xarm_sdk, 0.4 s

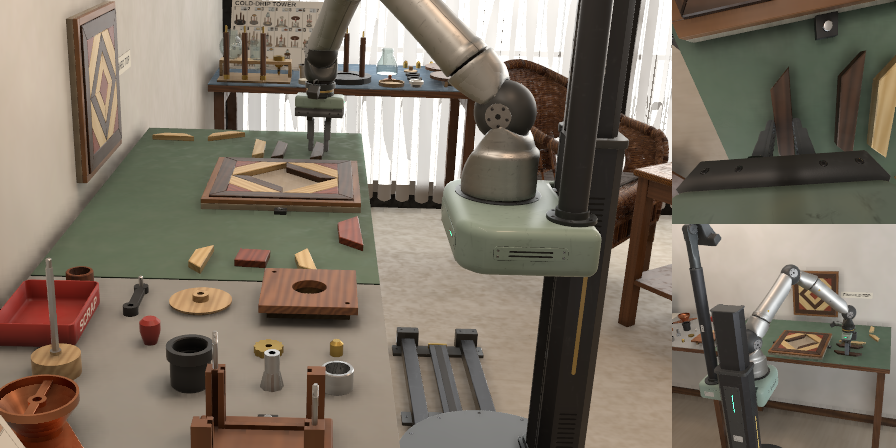R 395 -405 22, 1 0 -100, 100 -8 1, 24. Base. Camera 370 1724 569, -1 -94 -33, -100 0 3
arm.set_servo_cartesian([395.0, -404.6, 21.6, 179.7, -0.2, 85.5])
arm.set_gripper_position(188)
base.move(0.0, 0.0, 0.0)

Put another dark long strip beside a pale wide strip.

arm.set_servo_cartesian([400.1, -393.5, 56.5, 180.1, -0.1, 84.0])
arm.set_gripper_position(3)
base.move(0.0, 0.1, 0.0)
